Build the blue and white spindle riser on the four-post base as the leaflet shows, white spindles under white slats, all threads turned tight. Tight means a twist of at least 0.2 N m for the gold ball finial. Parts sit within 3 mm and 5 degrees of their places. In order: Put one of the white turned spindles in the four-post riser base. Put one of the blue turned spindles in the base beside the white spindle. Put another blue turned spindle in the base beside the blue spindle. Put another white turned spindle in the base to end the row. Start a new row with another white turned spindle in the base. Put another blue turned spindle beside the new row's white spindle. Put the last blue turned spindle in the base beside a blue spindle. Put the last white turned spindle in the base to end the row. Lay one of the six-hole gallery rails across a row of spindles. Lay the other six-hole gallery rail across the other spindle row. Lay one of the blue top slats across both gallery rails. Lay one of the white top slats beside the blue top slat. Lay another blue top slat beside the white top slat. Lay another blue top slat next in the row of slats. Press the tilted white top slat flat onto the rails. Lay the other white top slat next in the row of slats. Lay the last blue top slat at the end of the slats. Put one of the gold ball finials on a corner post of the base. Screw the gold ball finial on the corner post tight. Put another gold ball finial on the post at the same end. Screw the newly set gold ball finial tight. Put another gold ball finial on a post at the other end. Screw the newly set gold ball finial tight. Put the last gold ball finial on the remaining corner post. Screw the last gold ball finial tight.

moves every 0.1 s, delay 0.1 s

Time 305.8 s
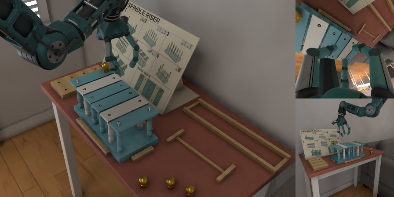C539 R486638455528594480569466436045t500469652i527516652m473515652e442595402

R519514458504461488500
R516514458503461485500
R512513457501462484500
R509513456498464484500
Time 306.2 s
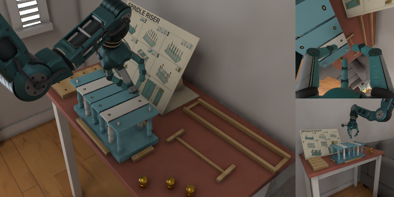C539 R495643437549587509586454481045t500469652i527516652m473515652e433602384

R507513456493466486500
R506513455489466488500
R506513455486467491500
R506513456484467495500
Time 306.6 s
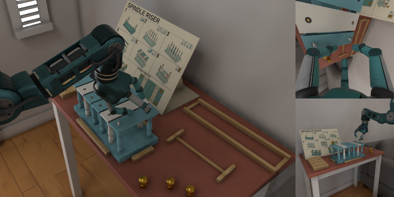C539 R498649418554579528574439529045t500469652i527516652m473515652e423604373

R507513456483467501500
R507513456482467505500
R508516460484468508500
R507521465486470511500
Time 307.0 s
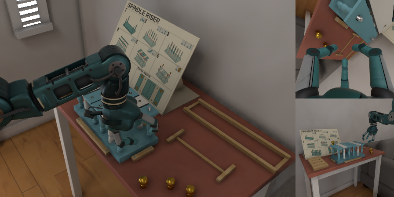C539 R500654399537587532549452573045t500469652i527516652m473515652e426604373

R507528474490477512500
R505533482493484511500
R503535491496490508500
R502533497498496504500
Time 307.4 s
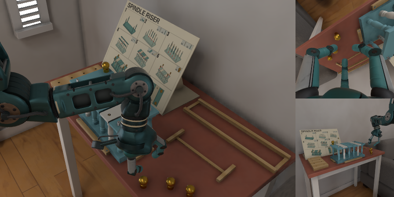C539 R501668388512595529529469590045t500469652i527516652m473515652e436603374

R501525500498499502500
R500515500
R500506500
R499502500
